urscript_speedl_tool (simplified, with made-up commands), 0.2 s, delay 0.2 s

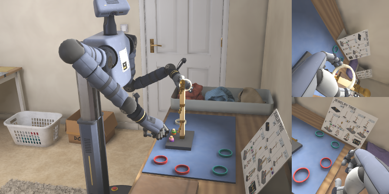R 21 671 1274, 4 96 29, 99 0 -14, 22, tips 17 21 106, 16 73 108, 6 44 74, -10 40 66, -21 39 59. L 205 585 1745, -6 -14 -99, -69 -71 14, 62, tips 14 -8 125, 24 -85 125, 7 -86 125, -10 -43 56, -22 -42 51. Base. Camera 892, -1 35 94, 100 4 0

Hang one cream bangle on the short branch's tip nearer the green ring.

right: speedl(in_tool([0.000, 0.000, 0.000, 0.00, 0.00, 0.00]), a=5)
right: rq_move(196)
right: set_thumb([0.000, 0.000, 0.000])
right: set_index([0.000, 0.000, 0.000])
right: set_middle([0.000, 0.000, 0.000])
right: set_ring([0.000, 0.000, 0.000])
right: set_little([0.000, 0.000, 0.000])
left: speedl(in_tool([0.000, 0.001, 0.012, -0.01, 0.01, -0.01]), a=5)
left: rq_move(128)
left: set_thumb([0.000, 0.000, 0.000])
left: set_index([0.000, 0.000, 0.000])
left: set_middle([0.000, 0.000, 0.000])
left: set_ring([0.000, 0.000, 0.000])
left: set_little([0.000, 0.000, 0.000])
set_base([0.000, 0.000, 0.00])
